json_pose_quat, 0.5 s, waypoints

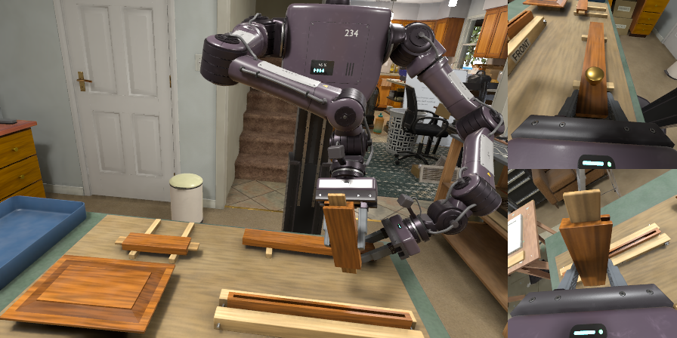R 580 -18 170, 69 -8 -72, -34 -91 -22, 49. L 409 85 35, -6 -81 -58, -100 7 0, 49. Base. Camera 1075 -174 495, -93 -4 -36, -6 100 5
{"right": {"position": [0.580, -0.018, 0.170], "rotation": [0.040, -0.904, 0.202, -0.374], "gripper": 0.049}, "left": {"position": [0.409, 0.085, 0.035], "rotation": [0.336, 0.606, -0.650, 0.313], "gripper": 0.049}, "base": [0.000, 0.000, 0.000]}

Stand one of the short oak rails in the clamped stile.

{"right": {"position": [0.632, 0.080, 0.175], "rotation": [-0.004, -0.874, 0.043, -0.484], "gripper": 0.039}, "left": {"position": [0.408, 0.086, 0.035], "rotation": [0.338, 0.605, -0.648, 0.315], "gripper": 0.039}}
